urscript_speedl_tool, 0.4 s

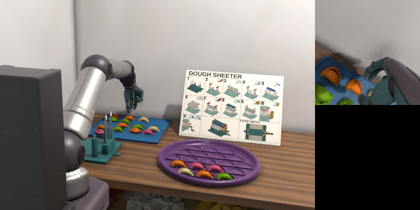R -113 483 1591, 0 100 -1, 29 1 96, 40, tips 15 20 124, 24 75 125, 7 74 126, -10 40 66, -21 39 60. Base. Camera 547, 1 28 96, 100 -3 0

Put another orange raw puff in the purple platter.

speedl(in_tool([0.004, 0.005, 0.011, 0.00, 0.00, 0.00]), a=5)
rq_move(150)
set_thumb([0.000, 0.000, 0.000])
set_index([0.000, 0.000, 0.000])
set_middle([0.000, 0.000, 0.000])
set_ring([0.000, 0.000, 0.000])
set_little([0.000, 0.000, 0.000])
set_base([0.000, 0.000, 0.000])
